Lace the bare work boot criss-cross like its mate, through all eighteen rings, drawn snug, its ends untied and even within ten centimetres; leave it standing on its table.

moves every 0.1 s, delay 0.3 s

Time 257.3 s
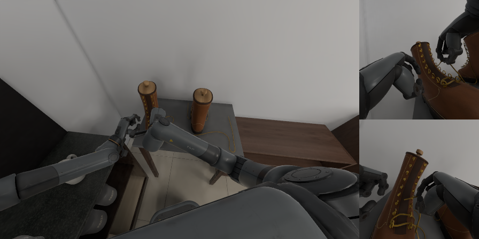C549 R469624359485579559515443581000t517540608i524549609m506545565r487542558e558617286 L444630356555548568505579439003t518468607i525440609m506456575r487460567e379576249

R499506504
R499504503
R499502501
hold
hold
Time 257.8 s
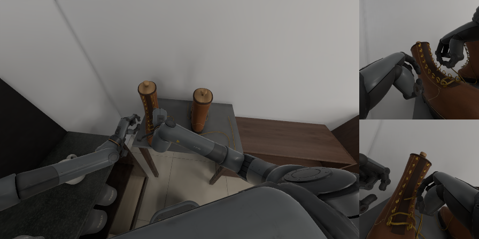C549 R469626361478576562506438578000t517540608i524549609m506545565r487542558e566615286 L444630356555548568505579439003t518468607i525440609m506456575r487460567e379576249

R500500500
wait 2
R499501501
R498502501
R498502501
R498502502
R498501501
hold
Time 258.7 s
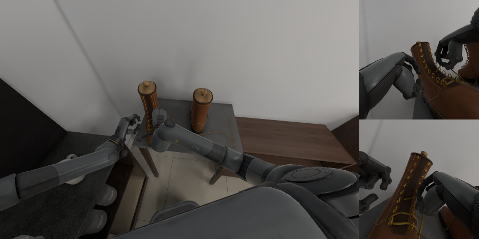C549 R469627362478576562506438578000t517540608i524549609m506545565r487542558e565615286 L444630356555548568505579439003t518468607i525440609m506456575r487460567e379576249

R500500500
hold
hold
R500499500499501497500
R500498500497503495500
R500496500495506492500
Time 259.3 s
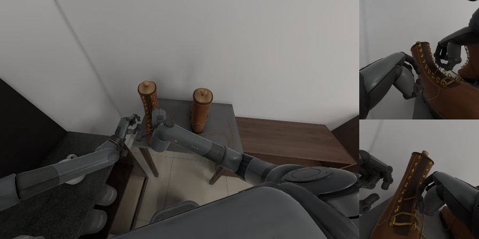C549 R468628362478576562506438578000t517540608i524549609m506545565r487542558e564615287 L444630356555548568505579439003t518468607i525440609m506456575r487460567e379576249

R501495500494507489500e482496511
R500496499494506490500
R499498500495505493500
R498500501497503495500
hold
